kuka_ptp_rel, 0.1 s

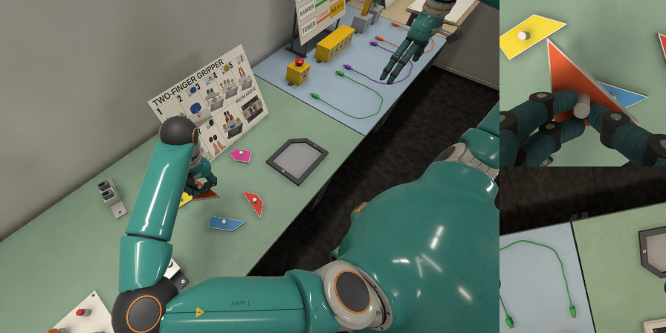R joints 42 136 13 99 -42 104 118, 364 -353 335, 0 0 -100, 0 100 0, 126, tips 0 -75 146, 12 74 147, -12 74 147. L joints 124 87 -76 105 -73 98 -78, 493 297 176, 2 2 -100, -57 -82 -2, 3, tips 0 11 146, 12 -12 147, -12 -5 145. Torso joints 364. Base. Camera 155 373 768, 44 -33 -84, -63 -78 -2

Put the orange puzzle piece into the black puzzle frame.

R: PTP_REL {A1 0.06, A2 -0.04, A3 -0.03, A4 0.03, A5 -0.02, A6 0.02, A7 0.02}
L: PTP_REL {A1 0.27, A2 -3.00, A3 0.71, A4 0.48, A5 0.01, A6 -0.08, A7 0.49}
L: GRIP(0.0)
